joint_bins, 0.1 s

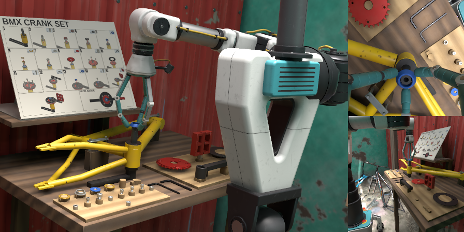R joints 96 30 -82 110 94 -97 -41, 549 -38 165, 0 0 -100, -53 85 0, 30, tips 0 -21 200, 19 11 200, -19 11 200. Torso joints 307. Base. Camera -675 800 531, 76 -61 -22, -60 -79 11

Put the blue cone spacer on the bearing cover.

127 128 128 128 127 129 128 22 128 128 128 128 128 128 128 128 128 128 128 128 128
